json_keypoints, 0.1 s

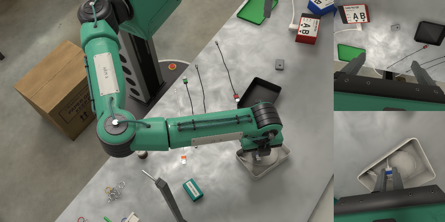R 652 -287 29, 1 0 -100, 75 66 0, 14. L 501 98 260, 0 0 -100, 0 -100 0, 110. Camera 756 -697 973, -39 36 -85, 82 56 -15
{"right": {"points": [651.6, -287.0, 149.2, 639.3, -298.2, 29.1, 665.1, -275.6, 29.2]}, "left": {"points": [501.0, 98.2, 380.4, 500.9, 33.4, 260.3, 500.7, 163.4, 260.4]}}

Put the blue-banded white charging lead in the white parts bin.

{"right": {"points": [651.9, -287.7, 140.9, 644.5, -294.2, 20.9, 659.5, -280.9, 21.0]}, "left": {"points": [500.8, 98.3, 380.3, 500.8, 33.3, 260.3, 500.5, 163.3, 260.4]}}
